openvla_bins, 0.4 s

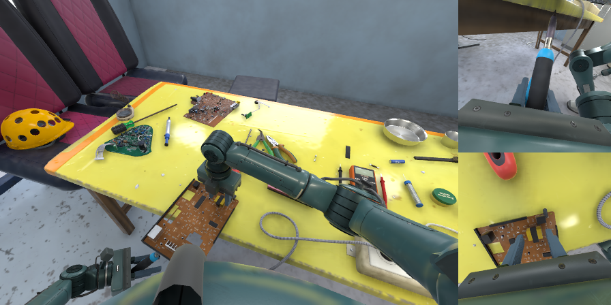R -28 135 617, -1 71 70, 87 35 -34, 44. L -227 346 644, 89 2 46, 32 68 -66, 26. Base. Head -10 45. Camera 1166, 0 -71 -71

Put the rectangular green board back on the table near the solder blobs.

128 136 136 128 128 128 103 128 128 128 128 128 128 1 128 128 128 128 128
